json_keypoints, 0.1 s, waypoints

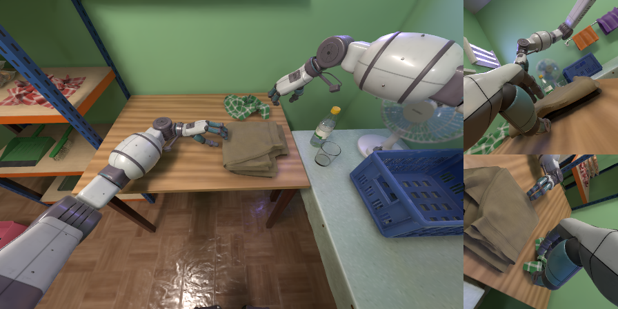R 845 -231 964, 46 -15 -88, 2 99 -15, 41, tips 21 27 153, 30 89 154, 6 89 154. L 741 56 823, 1 -78 -63, 0 63 -78, 50, tips 21 -23 153, 30 -93 155, 6 -93 155. Base. Head 0 52. Camera 212 -1 1383, 62 0 -78, 0 -100 0
{"right": {"points": [790.3, -213.0, 1069.2, 844.8, -260.8, 968.9, 846.2, -200.5, 959.4], "thumb": [21.2, 27.4, 153.0], "index": [29.6, 88.8, 154.4], "middle": [5.7, 89.0, 154.5]}, "left": {"points": [739.9, 149.1, 898.7, 740.8, 78.1, 795.8, 740.8, 33.9, 850.1], "thumb": [21.4, -22.7, 153.4], "index": [29.8, -93.1, 154.6], "middle": [5.8, -93.1, 154.7]}, "base": [0.0, 0.0, 0.000], "head": [0.001, 0.902]}

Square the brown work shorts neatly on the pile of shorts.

{"right": {"points": [799.5, -167.7, 1075.2, 843.5, -218.9, 970.2, 844.8, -150.6, 960.1], "thumb": [21.3, 22.9, 153.0], "index": [29.6, 92.8, 154.3], "middle": [5.7, 93.0, 154.5]}, "left": {"points": [739.3, 165.9, 903.3, 740.1, 96.2, 799.4, 740.2, 51.1, 853.5], "thumb": [21.4, -22.9, 153.4], "index": [29.8, -92.9, 154.6], "middle": [5.7, -94.3, 154.4]}, "base": [0.0, 0.1, 0.000], "head": [-0.014, 0.898]}
